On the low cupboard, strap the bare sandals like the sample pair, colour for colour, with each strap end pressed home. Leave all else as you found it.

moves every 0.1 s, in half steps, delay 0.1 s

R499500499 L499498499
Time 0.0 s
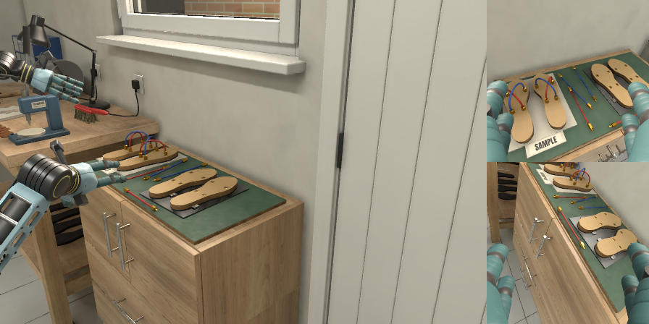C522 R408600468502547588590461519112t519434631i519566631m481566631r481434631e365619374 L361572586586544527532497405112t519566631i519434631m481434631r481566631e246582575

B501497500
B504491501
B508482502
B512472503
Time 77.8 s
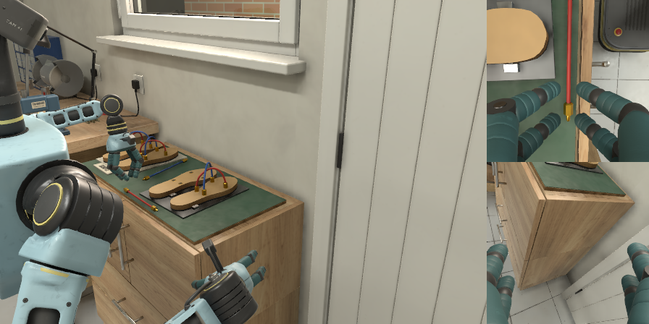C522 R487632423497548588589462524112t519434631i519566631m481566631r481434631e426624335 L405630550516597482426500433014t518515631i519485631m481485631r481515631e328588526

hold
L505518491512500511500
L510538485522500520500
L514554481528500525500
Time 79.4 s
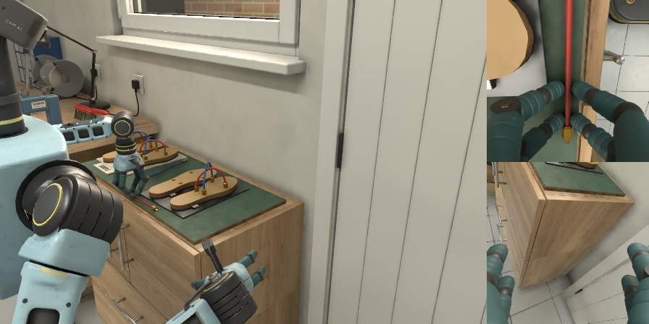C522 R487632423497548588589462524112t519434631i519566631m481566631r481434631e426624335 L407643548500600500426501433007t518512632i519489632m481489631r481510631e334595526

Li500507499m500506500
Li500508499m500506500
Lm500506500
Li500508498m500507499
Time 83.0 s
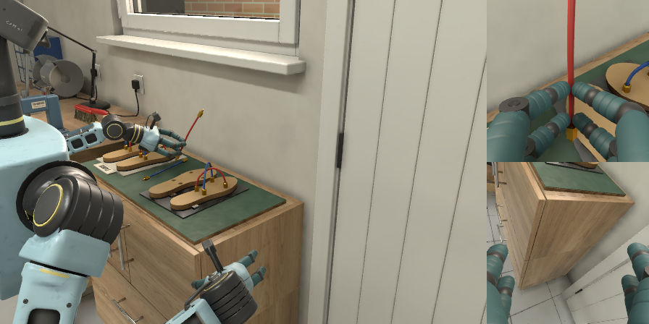C522 R487632423497548588589462524112t519434631i519566631m481566631r481434631e426624335 L443615573583539539531525408000t518511630i519495632m481495632r481513632e331609517

L519508509498470460500
L516512506498470460500
L514520505498470460500
L511526502499472462500
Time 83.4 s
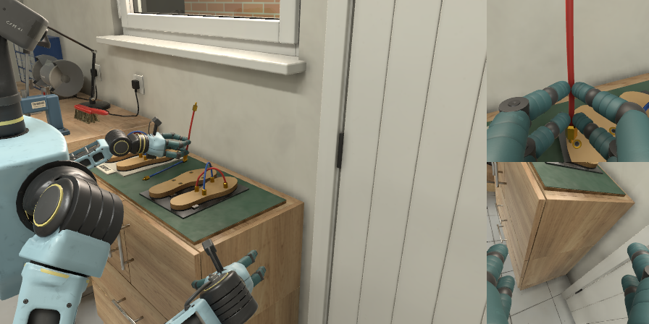C522 R487632423497548588589462524112t519434631i519566631m481566631r481434631e426624335 L447616576582521553551514415000t518511630i519495632m481495632r481513632e339624507

L510536501499476467500
L507542498500482476500
L503534497499488486500
hold
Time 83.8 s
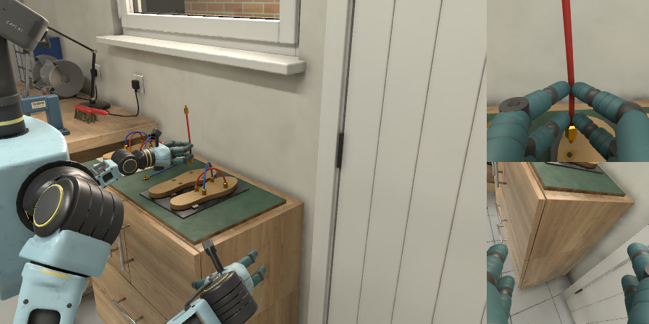C522 R487632423497548588589462524112t519434631i519566631m481566631r481434631e426624335 L449621576577506564564502423000t518511630i519495632m481495632r481513632e350634493

hold
hold
hold
hold
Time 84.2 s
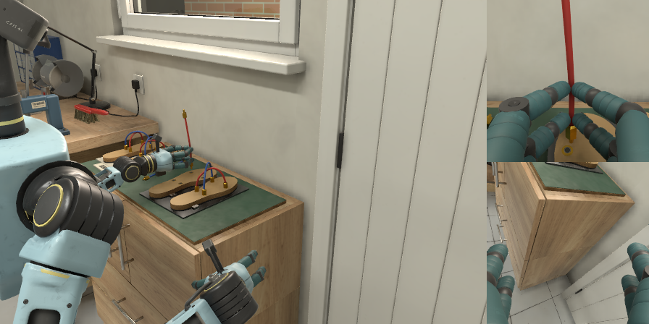C522 R487632423497548588589462524112t519434631i519566631m481566631r481434631e426624335 L449623576575504566566500425000t518511630i519495632m481495632r481513632e352636489

hold
hold
L497506500504500498500
L495512503505500497500
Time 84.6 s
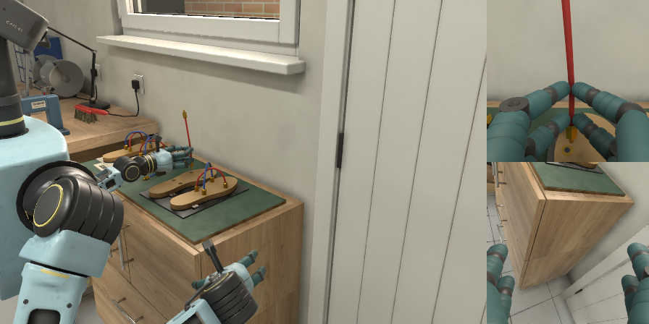C522 R487632423497548588589462524112t519434631i519566631m481566631r481434631e426624335 L449623576575504566566500425000t518511630i519495632m481495632r481513632e352636489

L493516502505500497500
L494516500504500498500
L497516500
L499514499
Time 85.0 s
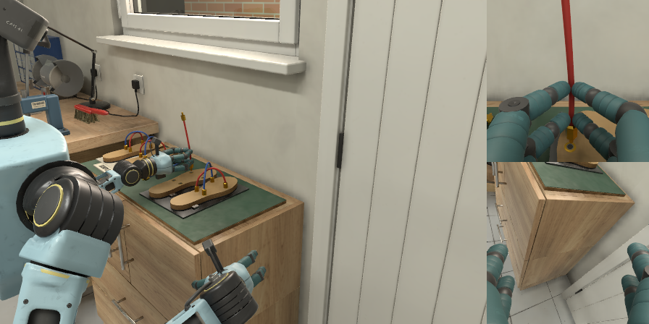C522 R487632423497548588589462524112t519434631i519566631m481566631r481434631e426624335 L448626577575501566566501425000t518511630i519495632m481495632r481513632e351636489

L499516499
L499518499
hold
L497510500
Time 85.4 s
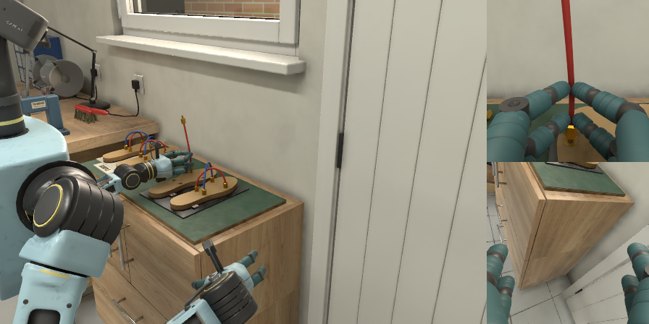C522 R487632423497548588589462524112t519434631i519566631m481566631r481434631e426624335 L448628577575500566566502425000t518511630i519495632m481495632r481513632e351636489

hold
L499508501
hold
hold
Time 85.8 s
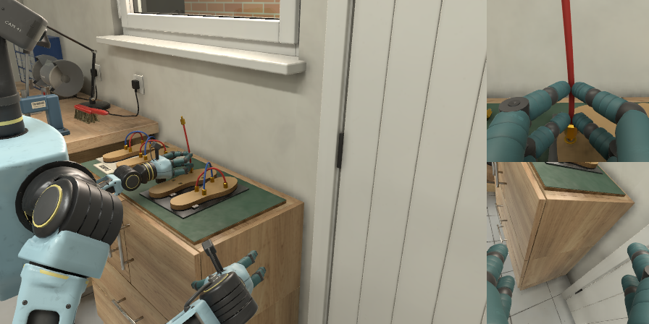C522 R487632423497548588589462524112t519434631i519566631m481566631r481434631e426624335 L448628577575500566566502425000t518511630i519495632m481495632r481513632e351636489

L499518504
L500528506
L500532506
L500534506
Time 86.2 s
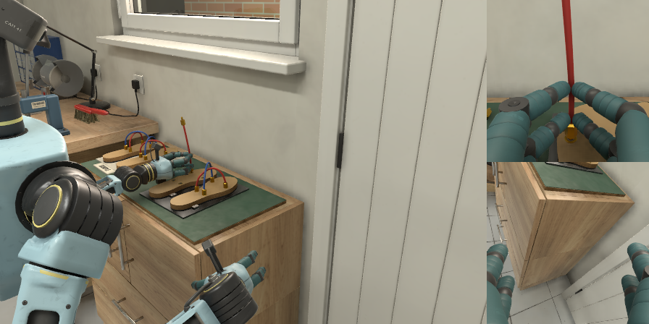C522 R487632423497548588589462524112t519434631i519566631m481566631r481434631e426624335 L448629577575499566566502425000t518511630i519495632m481495632r481513632e351636489

hold
hold
hold
hold
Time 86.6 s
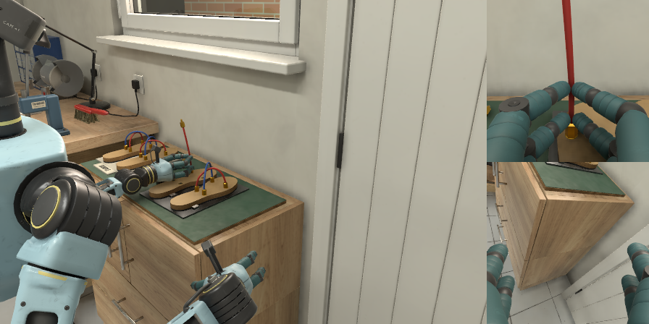C522 R487632423497547588589462524112t519434631i519566631m481566631r481434631e426624335 L448631577575498566566501425000t518511630i519495632m481495632r481513632e351636489

L500510503
L499498501
L497492500
L497490500
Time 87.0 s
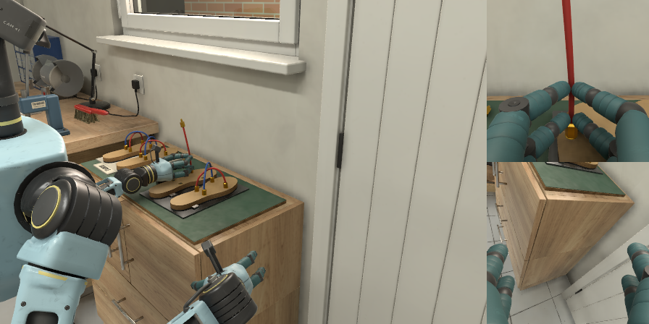C522 R487632423497548588589462524112t519434631i519566631m481566631r481434631e426624335 L448630577575499566566501425000t518511630i519495632m481495632r481513632e351636489

hold
L499494499
hold
hold
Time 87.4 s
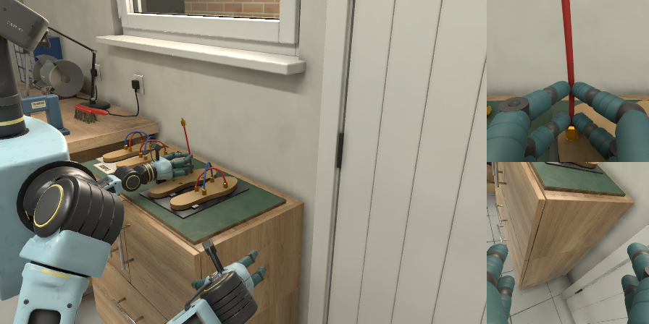C522 R487632423497548588589462524112t519434631i519566631m481566631r481434631e426624335 L448630577575501566566502425000t518511630i519495632m481495632r481513632e351636489

hold
Lt500468478i500544456m500544455r500453458
Lt500482490i500526480m500525480r500469481
Lt500500499i500498497m500498497r500495497
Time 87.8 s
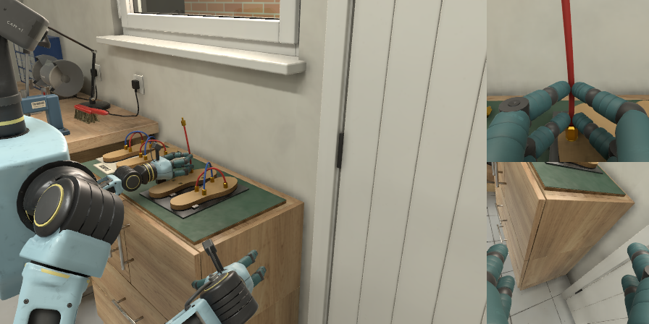C522 R487632423497548588589462524112t519434631i519566631m481566631r481434631e426624335 L448630577575501566566502425000t518511630i519495632m481495632r481513632e351636489

Lt500505501i500489499m500488499r500504499
Lt500507502i500489500m500488500r500506500
Li500490500
Lt500502500i500496500m500496500
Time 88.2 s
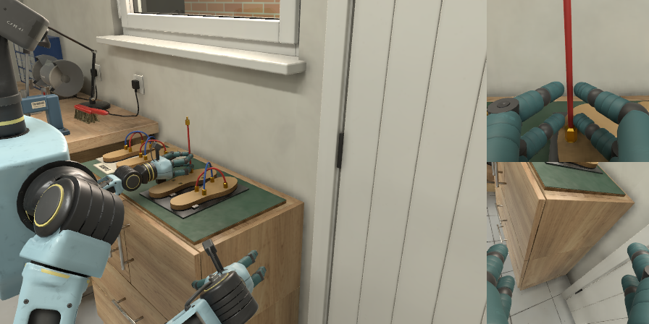C522 R487632423497548588589462524112t519434631i519566631m481566631r481434631e426624335 L448629577575500566566502425012t518515631i519487631m481487631r481515631e351636489

Lr500501500
Li500501500r500499500
Lr500499500
L488496492
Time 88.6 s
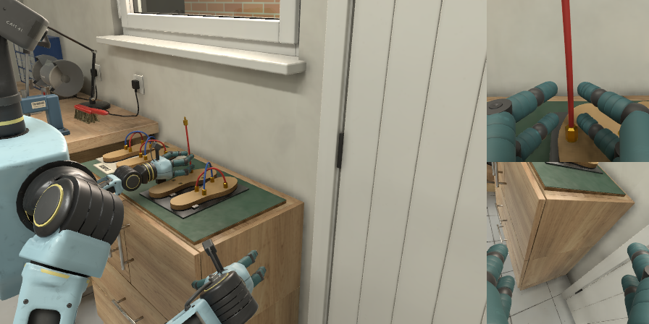C522 R487632423497548588589462524112t519434631i519566631m481566631r481434631e426624335 L448629577575501566566502425018t518517631i519482631m481483631r481517631e351636489

L473494482t500499500m500501500r500499500
L460486478496498504500t500496499i500505498m500506498r500494498
L449482482487496512500t500487495i500520492m500520492r500480492
L450478493477496520500t500495498i500509497m500509497r500491497
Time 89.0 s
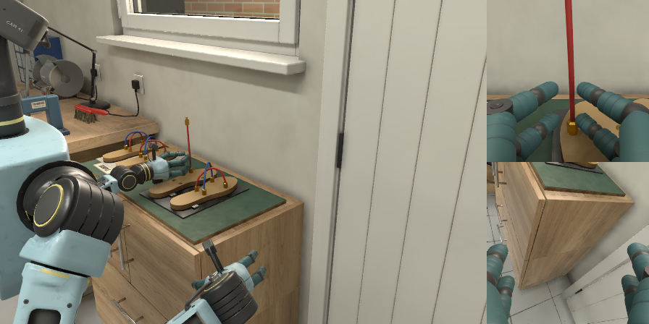C522 R487632423497548588589462524112t519434631i519566631m481566631r481434631e426624335 L445628575575501566566502425015t518515631i519484630m481484631r481515631e348636487

L456476504469494526500t500488495i500518492m500518492r500482491
L465478512466492529500t500507503i500490504m500491503r500509503e498486536
L470480519465492530500
L471484520464492532500i500490504m500491503
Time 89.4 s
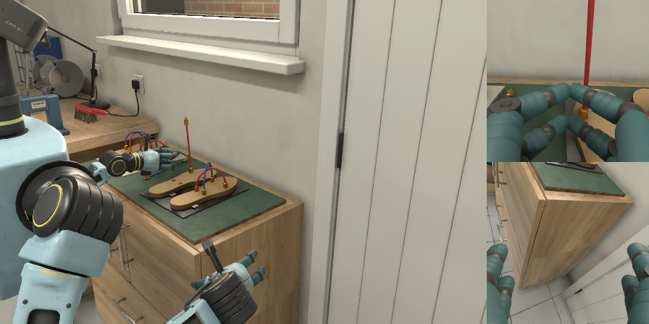C522 R487632423497548588589462524112t519434631i519566631m481566631r481434631e426624335 L438625575571521567569499427000t518508628i519495627m481493628r481506628e345635488

L471484520464492532500r500505502
L470486519464492532500r500502501
L470488519464492532500
L470490519464492532500
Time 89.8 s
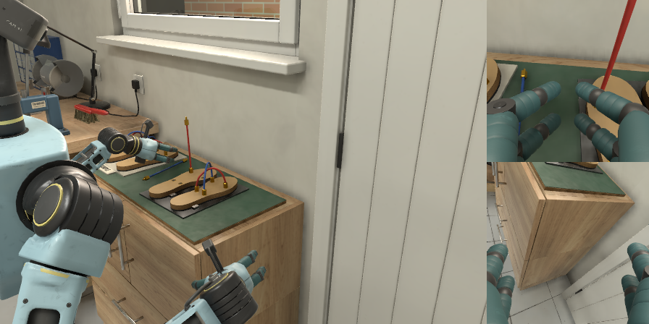C522 R487632423497548588589462524112t519434631i519566631m481566631r481434631e426624335 L433624578562547563572497431013t518515631i519485631m481485631r481515631e347631498

L470494516464492532500
L467496513464492532500
L465498512462492533500
L465500509464492532500
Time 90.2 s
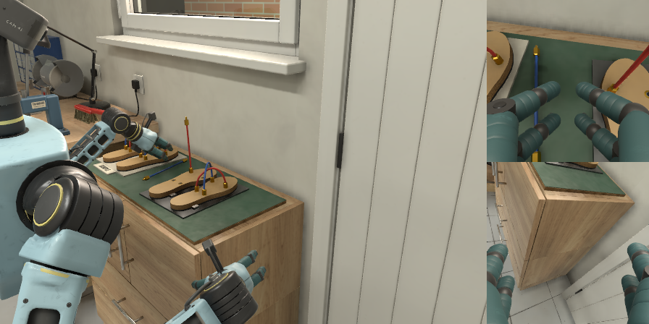C522 R487632423497548588589462524112t519434631i519566631m481566631r481434631e426624335 L428623581549570553576496435014t518515631i519485631m481485631r481515631e352625509

L464502508464492532500
L463508505464492532500
L462514504464492532500
L466524502466492529500
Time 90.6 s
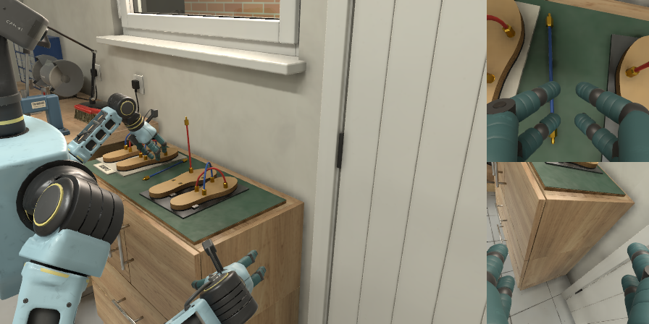C522 R487632423497548588589462524112t519434631i519566631m481566631r481434631e426624335 L421624583532587538579497439014t518515631i519485631m481485631r481515631e357618517

L472532502470492527500
L479530500479494521500
hold
hold
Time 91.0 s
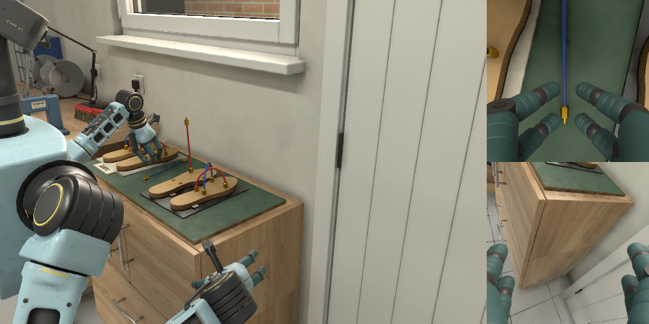C522 R487632423497548588589462524112t519434631i519566631m481566631r481434631e426624335 L416629583516596522582499443014t518515631i519485631m481485631r481515631e361613521

hold
hold
L500504500497500500500
L505522507488500508500
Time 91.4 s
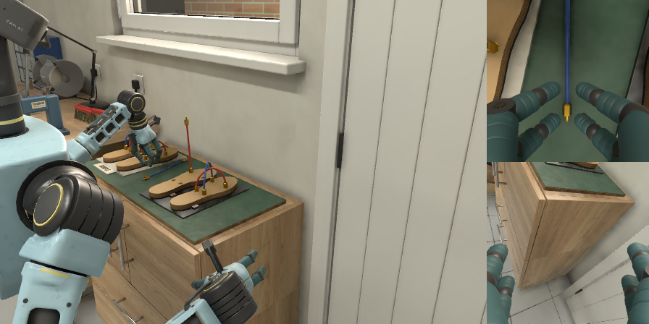C522 R487632423497548588589462524112t519434631i519566631m481566631r481434631e426624335 L415630583514597520583500444014t518515631i519485631m481485631r481515631e362612522

L509540514475500516500
L511552515470500522500
L509556514471500520500
L505548507481500515500
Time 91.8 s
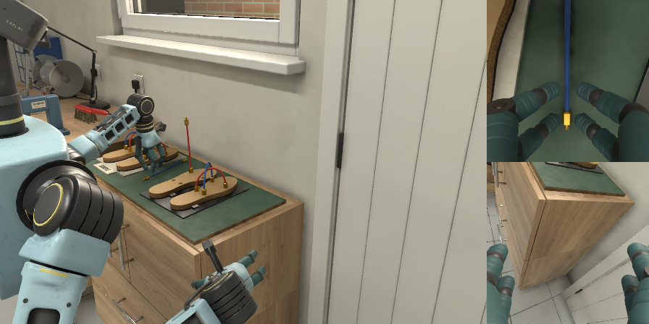C522 R487632423497548588589462524112t519434631i519566631m481566631r481434631e426624335 L417637585505600506583499444014t518515631i519485631m481485631r481515631e368608524

L501536501491500508500
L499520499
L499510499
hold
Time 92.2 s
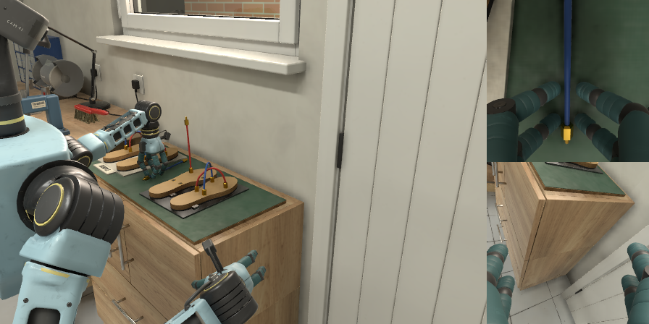C522 R487632423497548588589462524112t519434631i519566631m481566631r481434631e426624335 L417643585500600500583500444014t518515631i519485631m481485631r481515631e373605525

Lt500495500i500504500m500504500r500495500
hold
Lt500495500i500505500
Lt500495500i500505500m500504500r500495500
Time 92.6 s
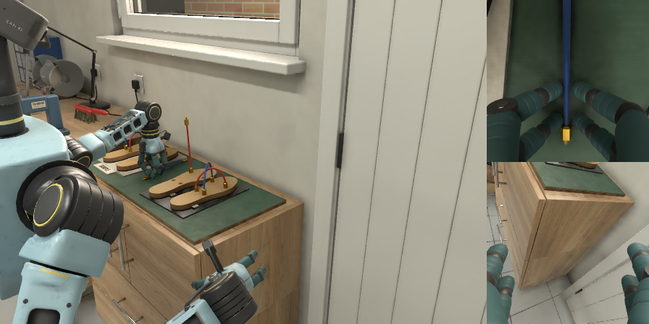C522 R487632423497548588589462524112t519434631i519566631m481566631r481434631e426624335 L417643585500600500583500444007t518511631i519488631m481488631r481513631e373605525

Lt500495500i500505500m500504500r500494499
Lt500495500i500505500m500504500
Lt500494499i500506499m500504500r500493499
Lt500493499i500507499m500505500r500494500
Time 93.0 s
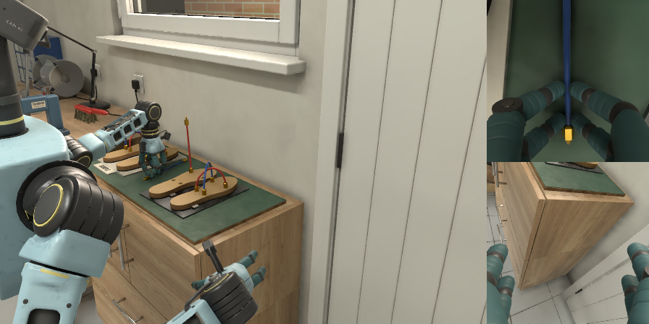C522 R487632423497548588589462524112t519434631i519566631m481566631r481434631e426624335 L417643585500600500583500444002t518508632i519490632m481491631r481510631e373604525

Lt500497499i500503499
Lm500506500r500492499
Lm500507499r500491498
Lt500496498i500505498m500504498r500495498
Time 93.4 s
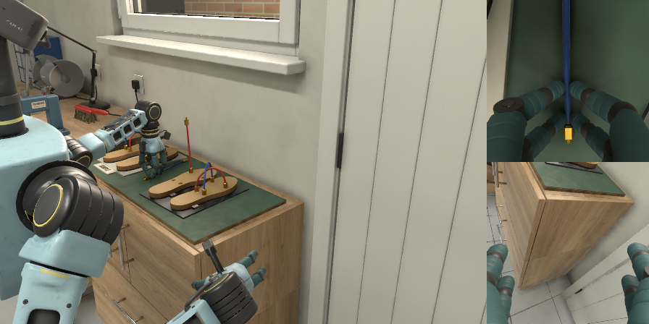C522 R487632423497548588589462524112t519434631i519566631m481566631r481434631e426624335 L417643585500600500583500444002t518508632i519490633m481491633r481510633e373604525

Lt500481490i500527485m500525485r500473484
Lt500469479i500543466m500542465r500456464
Lt500461467i500551446m500550446r500449445
Li500550447
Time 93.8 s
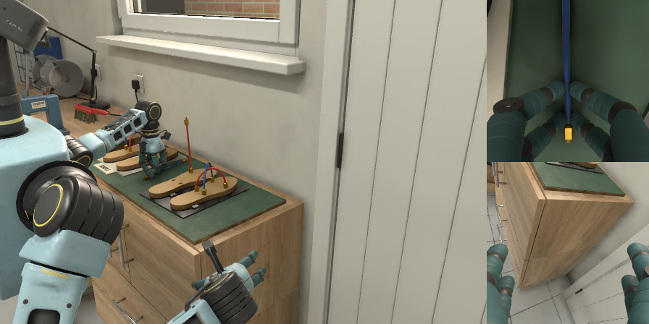C522 R487633423497548588589462524112t519434631i519566631m481566631r481434631e426624335 L417643585500600500583500444001t518508632i519490632m481492632r481510633e373604525

hold
hold
L497484497
L495462493503500497500
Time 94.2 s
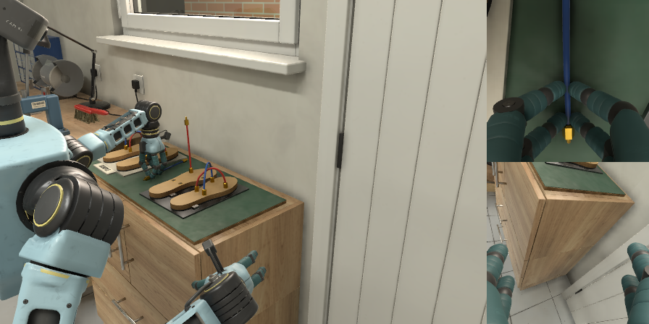C522 R487633423497548588589462524112t519434631i519566631m481566631r481434631e426624335 L417643585500600500583500444001t518508632i519490632m481492632r481509633e373604525

L495432482511502491500
L492410469519504485500
L494398455526504477500e436526494
L497396446531504471500e418518497
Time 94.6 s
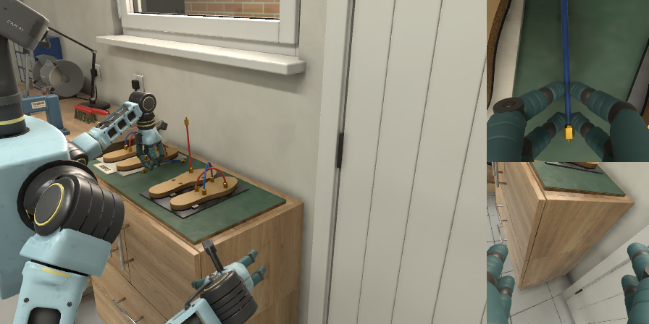C522 R487632423497548588589462524112t519434631i519566631m481566631r481434631e426624335 L417632583506600507582499443001t518508632i519490632m481492632r481509633e370606525

L501404442533506468500e408508499
L508414440533508468500e409500497
L516428442533508468500e413494495
L524438446535508467500e427498492
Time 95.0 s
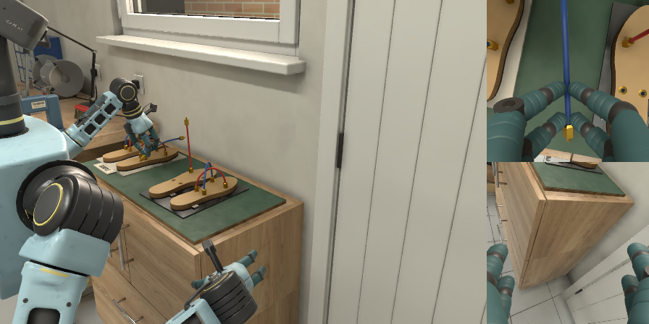C522 R487632423497548588589462524112t519434631i519566631m481566631r481434631e426624335 L418616574523594526580497440001t518508632i519490632m481492632r481509633e355609524

L530450451535508467500
L534458455535508467500
L539466462535508467500
L543474466535508467500
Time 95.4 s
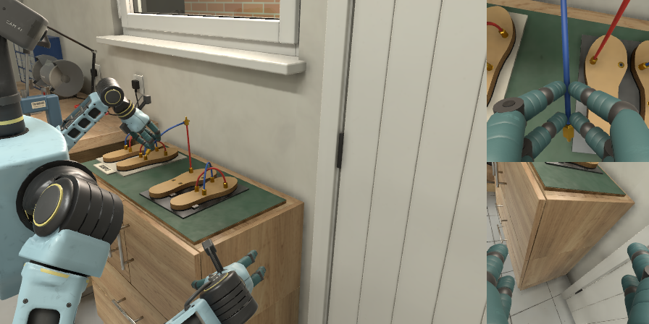C522 R487632423497548588589462524112t519434631i519566631m481566631r481434631e426624335 L423608567541580543577496436001t518508632i519491632m481492632r481509633e345610522

L548484470535506467500e489546458
L554492475536506465500e493550454
L558500482536506465500e496550451
L563508486538508467500
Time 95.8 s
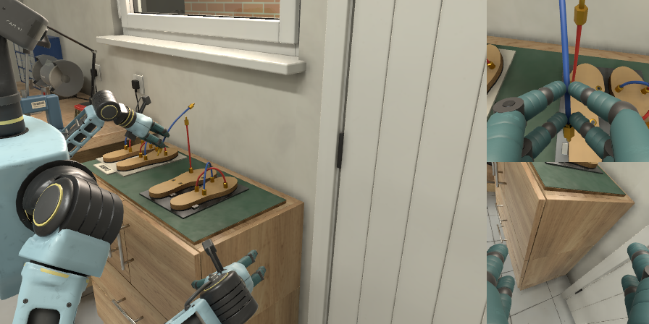C522 R487632423497548588589462524112t519434631i519566631m481566631r481434631e426624335 L432605563556560556573495432001t518508632i519491632m481492632r481509633e343617515

L566518492536506468500
L571526496538506467500
L575538500538506467500
L578548505538508467500
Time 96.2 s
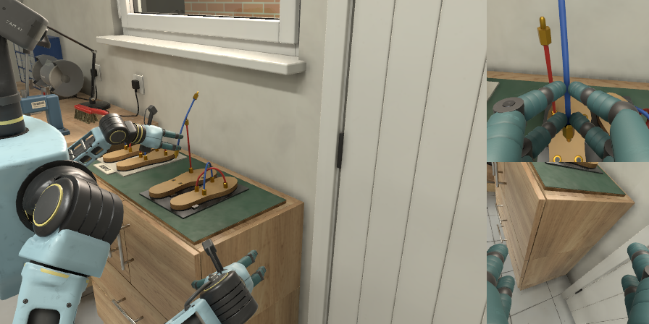C522 R487632423497548588589462524112t519434631i519566631m481566631r481434631e426624335 L444608562568536565570496429001t518508632i519491632m481492632r481509633e343625507

L576558508535508470500
L569566510532506473500
L553568507524504479500
L537562503516504485500
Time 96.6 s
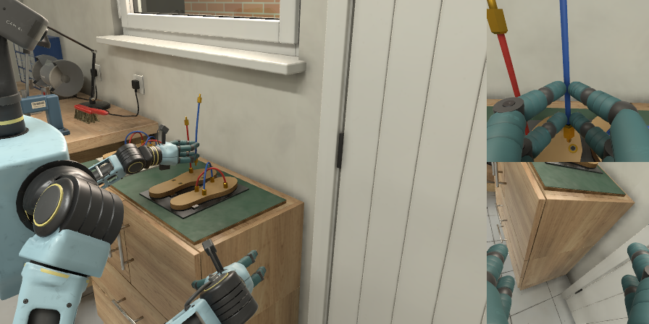C522 R487632423497548588589462524112t519434631i519566631m481566631r481434631e426624335 L457616564574510566567499426001t518508632i519491632m481492632r481509633e350633496

L520542502
L507522501
hold
hold
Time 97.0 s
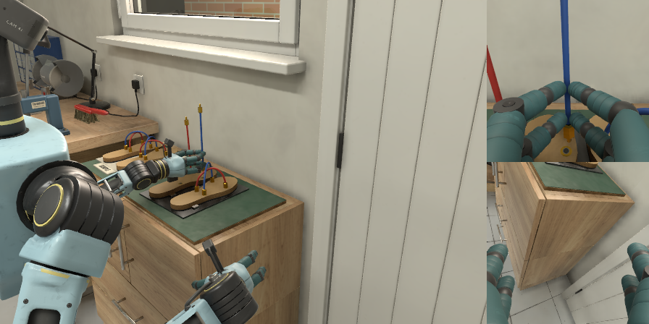C522 R487632423497548588589462524112t519434631i519566631m481566631r481434631e426624335 L461623565575503566566500425001t518508632i519491632m481492632r481509633e355636490

hold
hold
hold
L499498499
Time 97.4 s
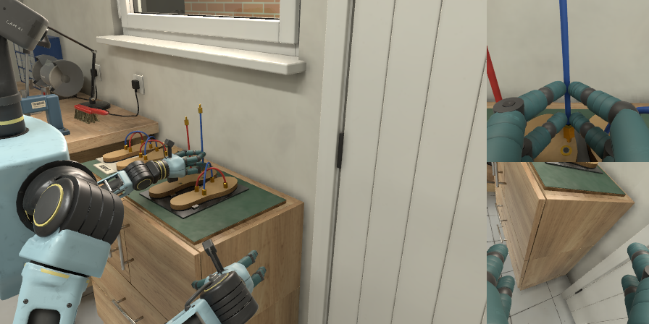C522 R487633423497548588589462524112t519434631i519566631m481566631r481434631e426624335 L461623565575503566566500425001t518508632i519491632m481492632r481509633e355636489

hold
L499502499501500501500
L496510499504500501500
L493514499507500501500
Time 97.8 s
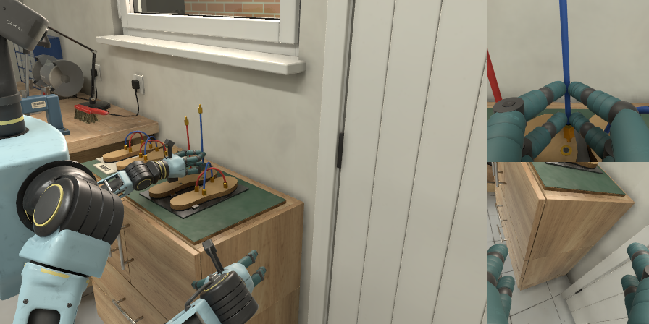C522 R487632423497548588589462524112t519434631i519566631m481566631r481434631e426624335 L461624565575503566566500425001t518508632i519491632m481492632r481509633e355636489

L493516499
L496514499
L497514497503500500500
L499514499
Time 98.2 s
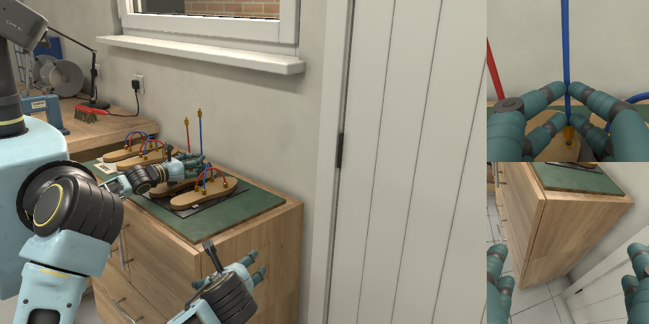C522 R487632423497548588589462524112t519434631i519566631m481566631r481434631e426624335 L460626565575502566566502425001t518508632i519491632m481492632r481509633e355637488

L497518500
L497516500
hold
hold
